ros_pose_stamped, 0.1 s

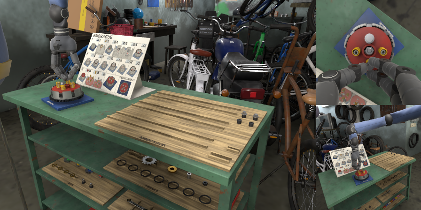R 776 158 113, 1 0 -100, -17 99 0, 0, tips 0 -13 175, 15 9 177, -15 7 177. Base. Camera -170 -511 403, 90 24 -37, 25 -97 0
pose: {position: {x: 0.7756, y: 0.1582, z: 0.1129}, orientation: {x: -0.086, y: 0.996, z: 0.002, w: 0.003}}
gripper: {position: 0.0000}
thumb: {thumb_x: 0.0000, thumb_y: -0.0126, thumb_z: 0.1754}
index: {index_x: 0.0152, index_y: 0.0091, index_z: 0.1768}
middle: {middle_x: -0.0152, middle_y: 0.0073, middle_z: 0.1771}
base: {forward: 0.0000, left: 0.0000, turn_left: 0.000}

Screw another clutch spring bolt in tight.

pose: {position: {x: 0.7725, y: 0.1573, z: 0.1097}, orientation: {x: 0.127, y: 0.992, z: 0.001, w: 0.003}}
thumb: {thumb_x: 0.0000, thumb_y: -0.0071, thumb_z: 0.1732}
index: {index_x: 0.0152, index_y: 0.0062, index_z: 0.1759}
middle: {middle_x: -0.0152, middle_y: 0.0049, middle_z: 0.1761}
